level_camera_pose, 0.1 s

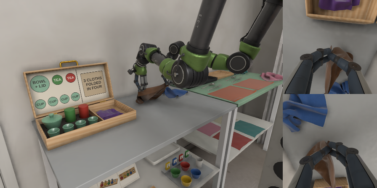R 166 310 1133, 0 100 0, 60 0 -80, 0, tips 0 -7 146, 12 5 147, -12 5 146. L -11 310 997, 0 100 1, -62 0 79, 0, tips 0 3 142, 12 -5 145, -12 -5 145. Base. Camera 1290, 0 32 95, 100 1 0
R541577533500600500560500420000t500500500i500500500m500500500 L497577499500600501438500579000t500500500i500500500m500500500 B500500500

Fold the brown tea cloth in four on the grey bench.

R545569529500600500560499420000t500524486i500482490m500482491 L501569494501600500438501578000t500486493i500513494m500514493
